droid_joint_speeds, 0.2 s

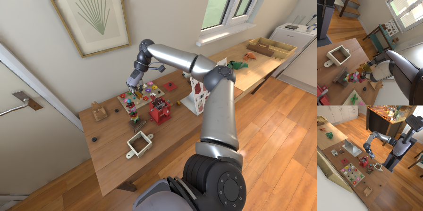R joints 118 54 68 81 -39 -85 -78, 488 -183 317, 2 -1 -100, -20 98 -2, 8, tips 13 24 104, 13 50 106, 5 38 53, -8 36 47. Torso joints 817. Base. Head -35 50. Camera 114 -47 686, 53 -37 -77, -57 -82 0

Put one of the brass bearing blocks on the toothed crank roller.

[-0.09, 0.31, -0.19, -0.19, -0.13, 0.11, -0.19, 1.00, 0.000, 0.000, 0.000, 0.000, 0.000, 0.000, 0.000, 0.000, 0.000, 0.000, 0.000, 0.000, 0.000, 0.000, 0.000, 0.00, 0.00, 0.00]
